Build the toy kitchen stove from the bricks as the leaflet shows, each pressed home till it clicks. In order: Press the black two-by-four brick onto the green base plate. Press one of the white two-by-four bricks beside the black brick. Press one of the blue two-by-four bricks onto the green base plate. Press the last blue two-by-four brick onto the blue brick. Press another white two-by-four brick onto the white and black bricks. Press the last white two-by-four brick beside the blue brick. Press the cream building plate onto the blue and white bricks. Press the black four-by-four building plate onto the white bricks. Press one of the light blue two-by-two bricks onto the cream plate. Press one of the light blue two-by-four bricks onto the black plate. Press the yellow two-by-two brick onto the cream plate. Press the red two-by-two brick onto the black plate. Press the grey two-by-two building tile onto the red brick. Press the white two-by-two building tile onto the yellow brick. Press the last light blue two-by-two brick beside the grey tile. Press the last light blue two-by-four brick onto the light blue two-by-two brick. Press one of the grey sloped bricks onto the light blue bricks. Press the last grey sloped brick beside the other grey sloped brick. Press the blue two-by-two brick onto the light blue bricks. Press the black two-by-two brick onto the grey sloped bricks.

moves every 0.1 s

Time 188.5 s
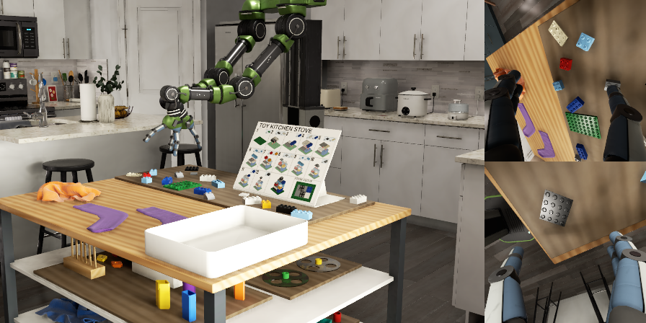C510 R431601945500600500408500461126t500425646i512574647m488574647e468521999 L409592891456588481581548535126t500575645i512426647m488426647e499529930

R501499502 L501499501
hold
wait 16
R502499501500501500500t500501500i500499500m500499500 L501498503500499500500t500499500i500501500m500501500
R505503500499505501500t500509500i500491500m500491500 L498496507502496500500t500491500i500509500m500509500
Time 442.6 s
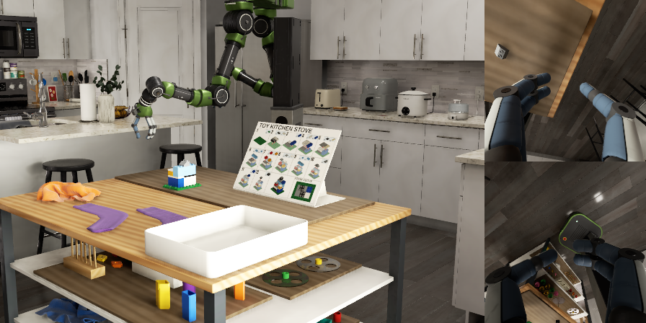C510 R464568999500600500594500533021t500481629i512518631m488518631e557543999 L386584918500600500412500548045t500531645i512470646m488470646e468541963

hold
hold
hold
hold
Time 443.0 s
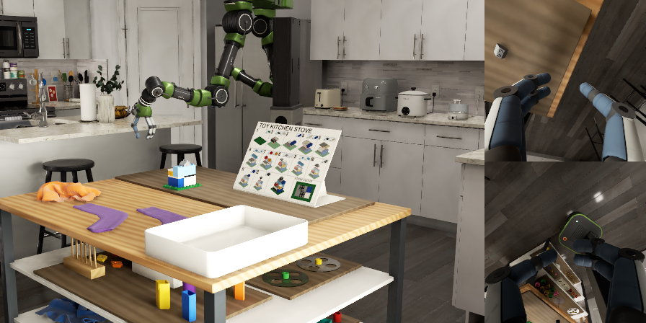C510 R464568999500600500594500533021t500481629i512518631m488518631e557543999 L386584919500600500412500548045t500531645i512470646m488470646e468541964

hold
hold
L509504496501495501500
L519509490503489502500
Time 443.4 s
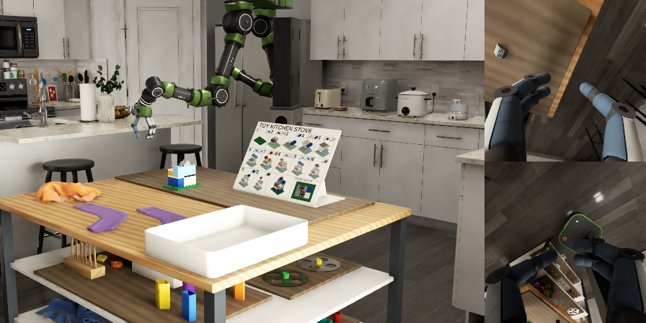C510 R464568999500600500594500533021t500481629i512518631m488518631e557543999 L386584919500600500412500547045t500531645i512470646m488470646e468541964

L533517481506480502500
L542522475509474502500
L548526471510469502500
L550528471511468502500
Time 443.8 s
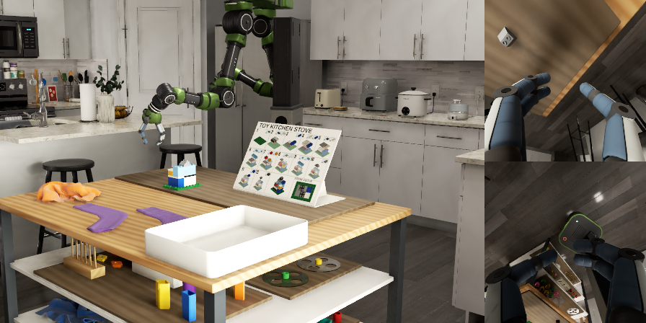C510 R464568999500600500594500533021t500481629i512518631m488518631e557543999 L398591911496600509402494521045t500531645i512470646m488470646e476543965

L550528470511468501500
L550528470511469499500
L549528470512469498500
L548529471512470497500
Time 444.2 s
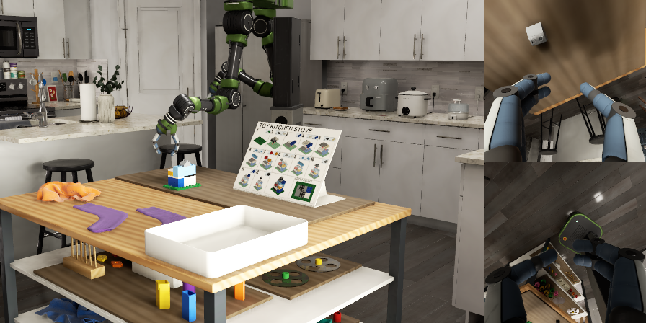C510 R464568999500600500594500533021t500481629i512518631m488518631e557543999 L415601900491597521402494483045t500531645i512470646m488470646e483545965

L542527474510473497500
L535523478508478497500
L524517485506485498500
L514510491504491499500
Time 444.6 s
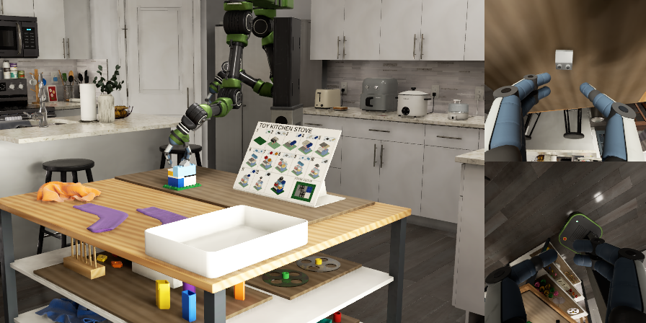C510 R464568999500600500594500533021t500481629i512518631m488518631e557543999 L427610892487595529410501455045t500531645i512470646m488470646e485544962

L507505497
hold
hold
hold
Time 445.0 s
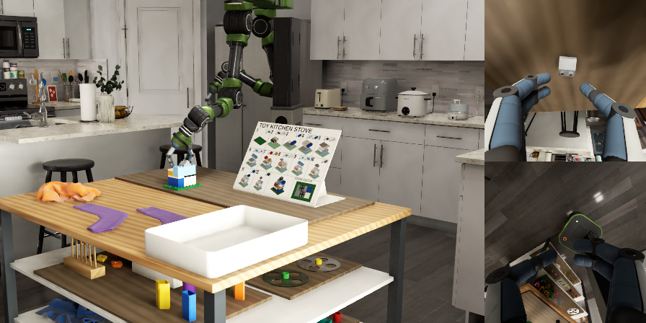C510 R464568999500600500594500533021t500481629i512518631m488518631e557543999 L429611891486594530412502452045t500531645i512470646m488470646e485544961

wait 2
L500499500
hold
L499499501
hold
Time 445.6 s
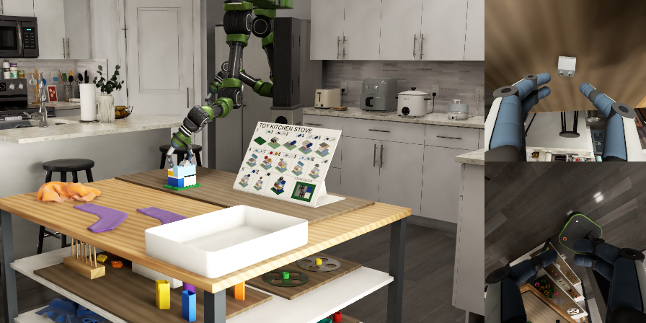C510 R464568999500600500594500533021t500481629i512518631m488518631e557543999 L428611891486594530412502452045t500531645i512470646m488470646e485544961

hold
hold
L502509500500499500500
L503518500
L503524500
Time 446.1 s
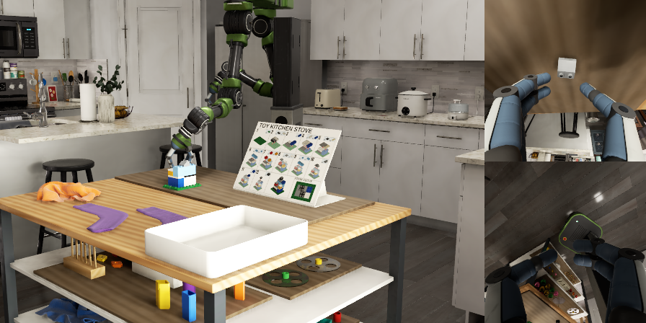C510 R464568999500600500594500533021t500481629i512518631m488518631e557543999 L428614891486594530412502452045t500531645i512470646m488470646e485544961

L502523500499499500500
L501518500
L501513501t500496500i500504500m500503500
L501507501t500495500i500505500m500504500
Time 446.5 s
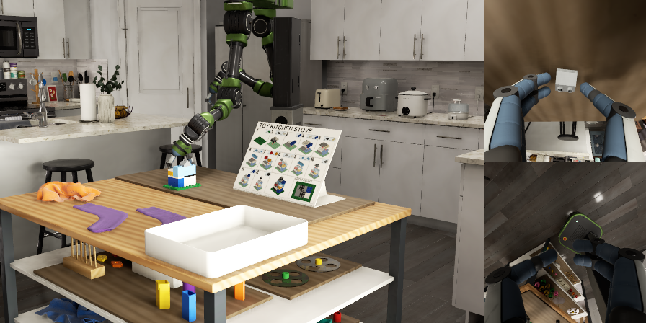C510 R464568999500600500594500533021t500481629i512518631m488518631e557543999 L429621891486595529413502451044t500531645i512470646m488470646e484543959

L501503501t500495500
L501501501t500495500i500505500m500504500
Lt500495500i500504500m500504500
Lt500495500i500504500m500504500
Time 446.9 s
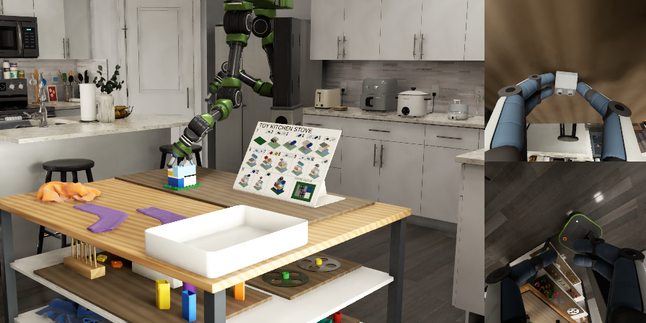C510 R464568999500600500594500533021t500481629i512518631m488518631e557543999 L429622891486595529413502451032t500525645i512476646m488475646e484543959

Lt500495500i500504500m500504500
Lt500501500i500500501m500504500
Lt500495498i500503499m500503499
Lt500486495i500510497m500509498
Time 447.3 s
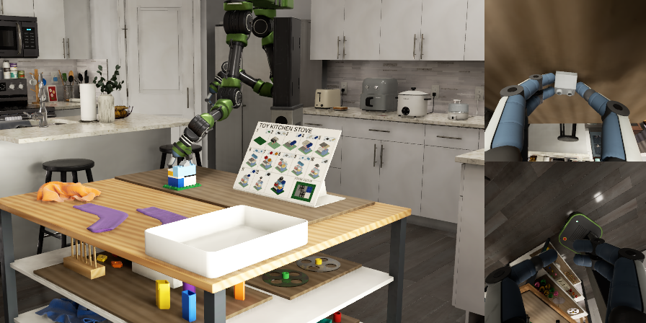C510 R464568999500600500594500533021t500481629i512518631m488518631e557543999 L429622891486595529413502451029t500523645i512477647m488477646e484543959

Lt500477491i500517494m500514495
Lt500477490i500518493m500517494
Li500519493m500518494
Lt500479491
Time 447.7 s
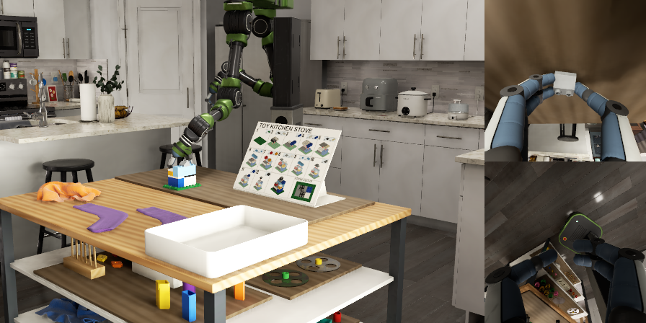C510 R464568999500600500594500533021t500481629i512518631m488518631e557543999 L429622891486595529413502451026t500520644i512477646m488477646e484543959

hold
L501494501
L501488501
L501479501
L501473500500499501500
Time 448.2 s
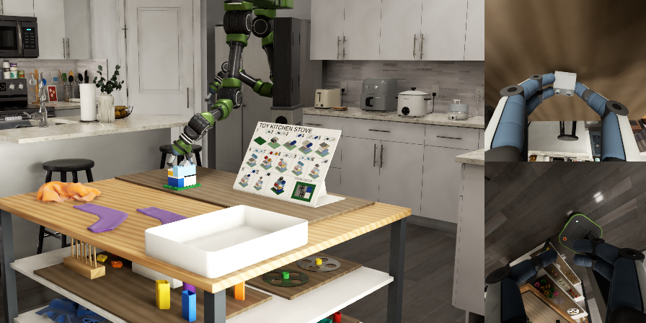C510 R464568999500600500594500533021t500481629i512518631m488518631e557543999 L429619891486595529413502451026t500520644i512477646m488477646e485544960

L503473496497494505500
L506477492493488510500
L508485488489482515500
L509490487487478518500
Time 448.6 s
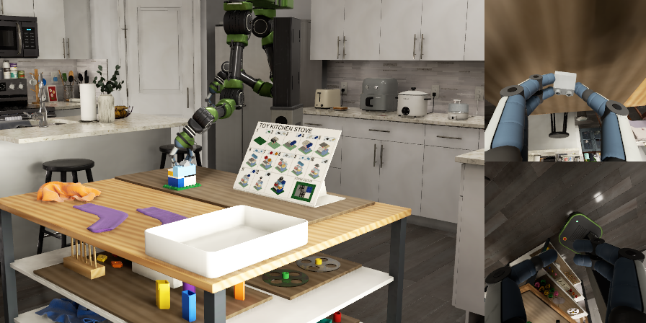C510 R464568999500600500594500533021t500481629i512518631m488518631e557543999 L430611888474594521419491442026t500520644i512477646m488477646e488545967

L510493485485476520500
L509493485485475520500
L508492485485474519500
L506490484486474518500
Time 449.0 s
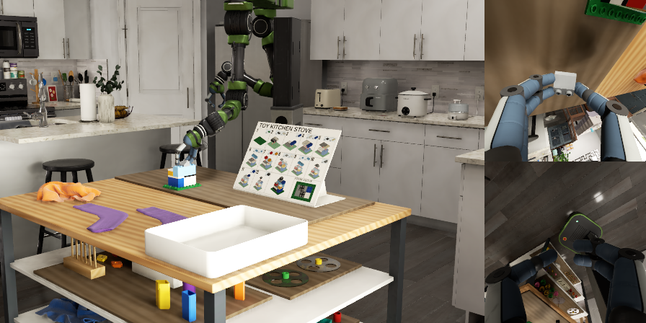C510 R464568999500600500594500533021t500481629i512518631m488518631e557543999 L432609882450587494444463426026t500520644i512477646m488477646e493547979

L506487483487473517500
L507486482488472516500
L510490485493472512500
L512495488497474508500
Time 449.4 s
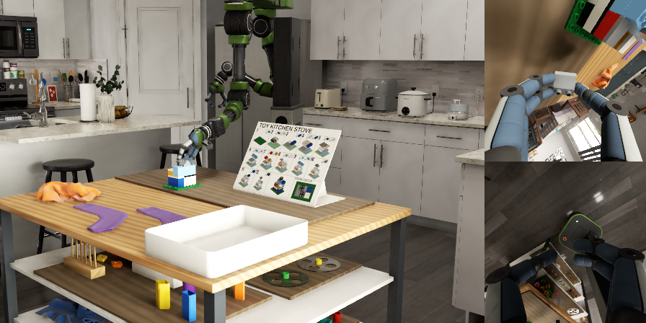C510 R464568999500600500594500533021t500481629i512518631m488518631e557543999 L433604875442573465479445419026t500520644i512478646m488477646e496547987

L511496490501477506500
L510493489501479505500t500480492i500520493m500519493
L508487487501480505500
L508482485500480505500
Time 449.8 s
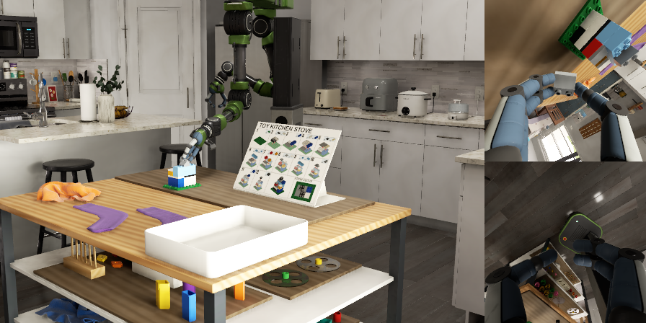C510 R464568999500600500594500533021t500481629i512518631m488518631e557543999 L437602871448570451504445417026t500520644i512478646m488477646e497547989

L508478482503477505500
L510477479506473505500
L509482481514473504500
L507488483520475503500
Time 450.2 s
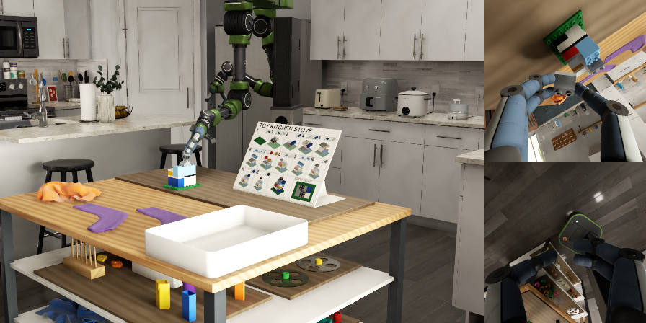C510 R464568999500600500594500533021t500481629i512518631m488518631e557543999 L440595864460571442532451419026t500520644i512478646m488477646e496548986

L507491481525476503500
L507491476527477503500
L508491471528478503500
L508493468528479503500
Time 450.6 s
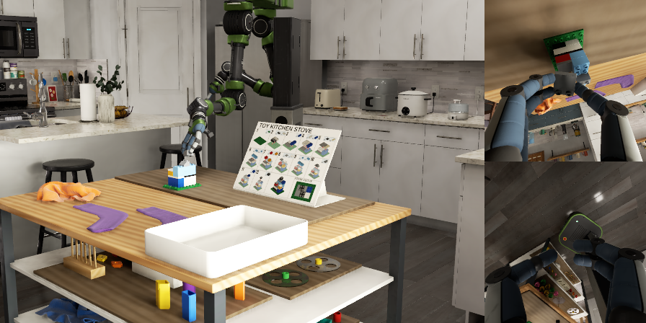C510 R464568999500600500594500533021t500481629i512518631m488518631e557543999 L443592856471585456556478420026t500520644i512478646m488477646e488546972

L507495470525483502500
L506497474521486502500
L505498482515491501500
L504499490509494501500
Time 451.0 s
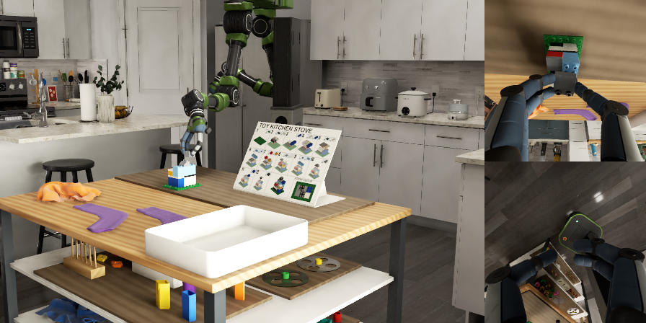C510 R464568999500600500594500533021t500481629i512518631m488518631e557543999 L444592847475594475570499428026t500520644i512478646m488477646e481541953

L502499496
hold
hold
L501499501
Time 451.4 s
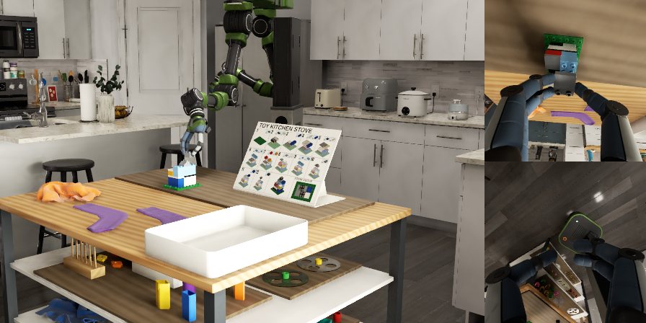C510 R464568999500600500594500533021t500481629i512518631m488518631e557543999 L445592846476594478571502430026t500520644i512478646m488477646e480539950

hold
hold
L503503500501500501500
L504507498502500502500
L504512498
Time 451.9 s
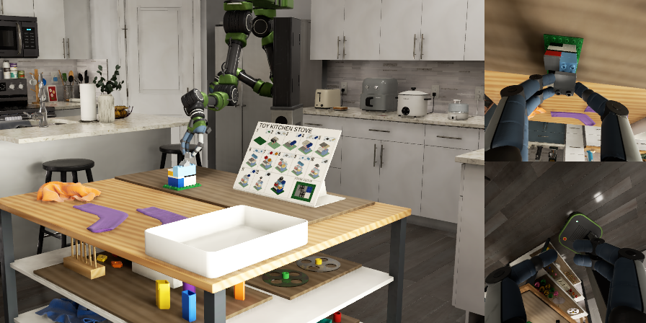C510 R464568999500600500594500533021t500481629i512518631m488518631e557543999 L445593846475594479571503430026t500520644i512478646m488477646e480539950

L502513498501501501500
L500513499
L500511499
L500509500500500500500t500481493
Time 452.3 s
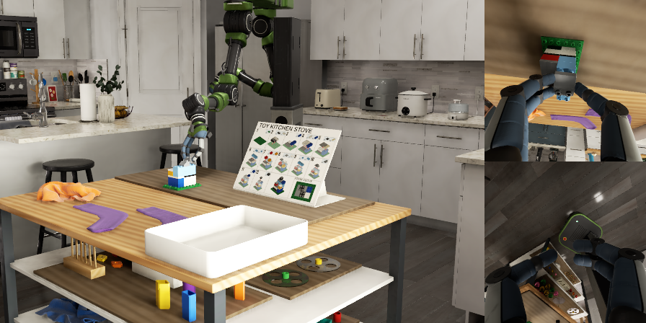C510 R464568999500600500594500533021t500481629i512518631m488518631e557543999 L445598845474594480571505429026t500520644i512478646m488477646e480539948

L501506500
hold
L501500501
hold
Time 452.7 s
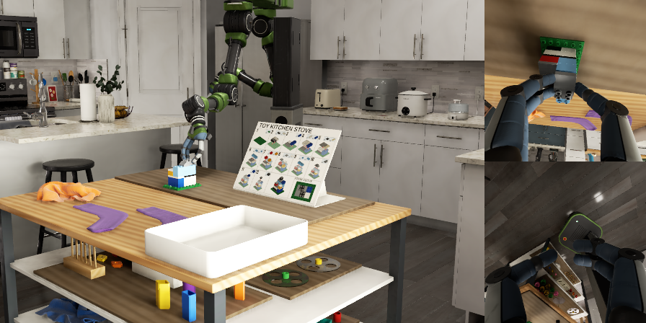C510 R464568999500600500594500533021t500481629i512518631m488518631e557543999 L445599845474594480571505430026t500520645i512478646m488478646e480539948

hold
L501504501
L502508502
L502511503
L502513503
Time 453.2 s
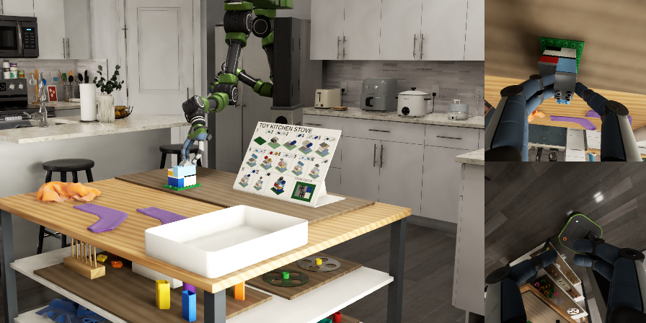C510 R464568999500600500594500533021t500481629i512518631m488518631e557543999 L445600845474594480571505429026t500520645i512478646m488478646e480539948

L502512503
hold
Lt500478491i500518494m500517495
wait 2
L502507502t500489497i500510498m500509498
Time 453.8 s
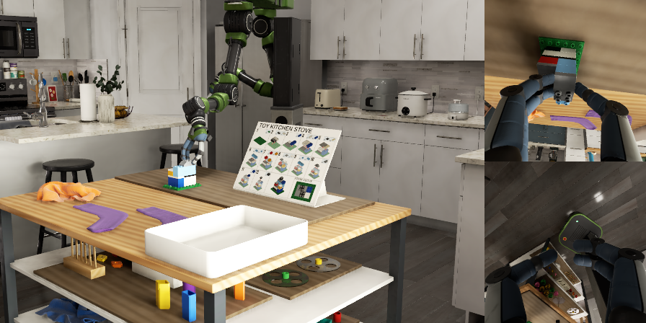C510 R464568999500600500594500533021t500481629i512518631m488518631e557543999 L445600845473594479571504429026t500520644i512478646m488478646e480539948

L501503502t500501500i500501500m500501500
L501501501t500502500i500499500m500499500
L501500501t500503500i500498500m500498500
L501498500t500503500i500497500m500497500
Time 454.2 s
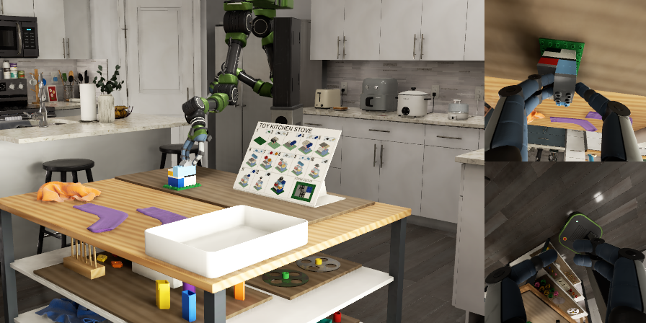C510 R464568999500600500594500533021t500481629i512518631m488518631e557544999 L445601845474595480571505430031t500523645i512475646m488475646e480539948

L501495501t500505500i500496500m500495500
L501491501t500505501i500496500
L501487501t500504501i500498500m500498500
L501480501i500499500
